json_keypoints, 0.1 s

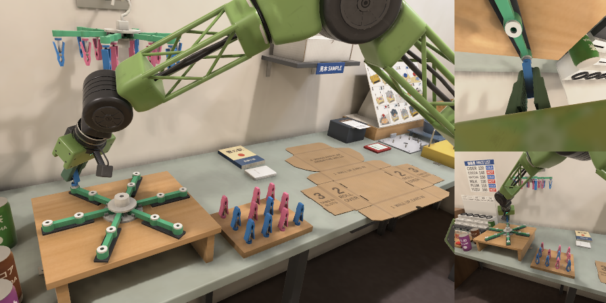R 1157 91 125, 53 -19 -83, 35 94 0, 12. Base. Camera 751 712 497, 8 -92 -40, -99 -11 7
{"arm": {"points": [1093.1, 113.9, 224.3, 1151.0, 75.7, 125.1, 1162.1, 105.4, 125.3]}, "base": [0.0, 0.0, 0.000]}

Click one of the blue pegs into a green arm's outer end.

{"arm": {"points": [1094.0, 113.9, 212.2, 1153.2, 81.2, 112.6, 1160.2, 99.9, 112.6]}, "base": [0.0, 0.1, 0.000]}
